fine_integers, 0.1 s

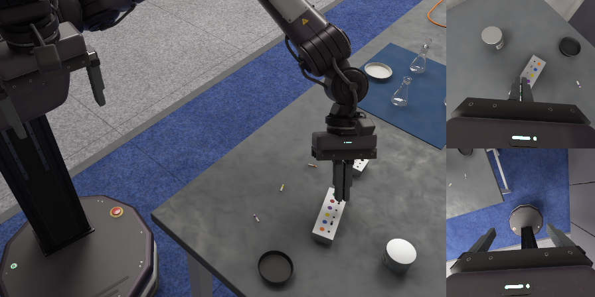R 372 52 294, 0 0 -100, 0 -100 0, 110. L 615 452 50, 48 -31 -82, -54 -84 0, 3. Camera 896 -31 715, -56 40 -72, 58 81 0
37249,5175,29388,31394,4,-25,11000,61527,45207,5028,27267,-8017,8540,264

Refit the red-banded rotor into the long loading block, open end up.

37245,5155,29389,31406,1,-13,11000,61525,45206,4799,27276,-8027,8564,0
